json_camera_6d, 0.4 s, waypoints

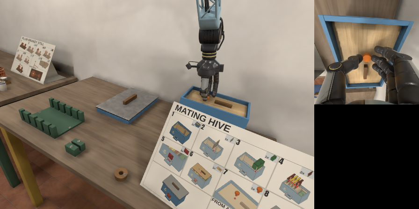R 240 -48 816, 8 88 47, 47 -45 76, 22, tips 0 -23 175, 30 29 178, 0 23 180, -30 29 178. Base. Camera 514, 11 -87 -49
{"arm": {"position": [0.240, -0.048, 0.816], "rotation": [-0.877, -0.166, 0.450, 0.474, -0.447, 0.759], "gripper": 0.022, "thumb": [0.000, -0.023, 0.175], "index": [0.030, 0.029, 0.178], "middle": [0.000, 0.023, 0.180], "ring": [-0.030, 0.029, 0.178]}, "base": [0.000, 0.000, 0.000]}

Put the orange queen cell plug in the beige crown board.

{"arm": {"position": [0.240, -0.048, 0.816], "rotation": [-0.877, -0.166, 0.450, 0.474, -0.448, 0.758], "gripper": 0.009, "thumb": [0.000, -0.023, 0.176], "index": [0.030, 0.030, 0.178], "middle": [0.000, 0.022, 0.180], "ring": [-0.030, 0.030, 0.178]}, "base": [0.000, 0.000, 0.000]}
